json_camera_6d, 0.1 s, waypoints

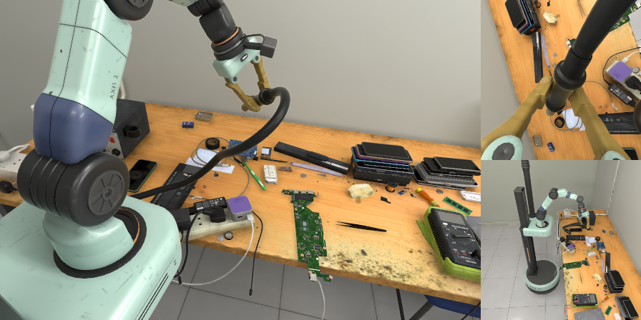R 40 -133 599, 46 63 63, -67 71 -22, 25. Camera 539, 4 -79 -61
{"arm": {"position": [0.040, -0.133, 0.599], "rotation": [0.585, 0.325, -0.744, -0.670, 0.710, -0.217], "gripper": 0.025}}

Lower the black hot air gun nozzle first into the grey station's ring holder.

{"arm": {"position": [0.011, -0.146, 0.608], "rotation": [0.700, 0.203, -0.684, -0.545, 0.771, -0.329], "gripper": 0.000}}
